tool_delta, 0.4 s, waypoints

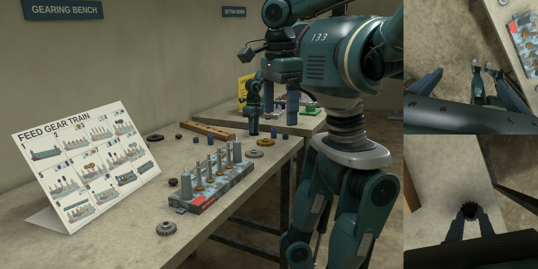R 219 467 1496, 0 100 0, 70 0 71, 27. L 160 185 706, 0 100 0, -19 0 98, 110. Base. Camera 492, -2 30 95, 100 6 0

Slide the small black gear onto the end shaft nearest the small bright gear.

R494480459500500500473 L500500500 B500500500
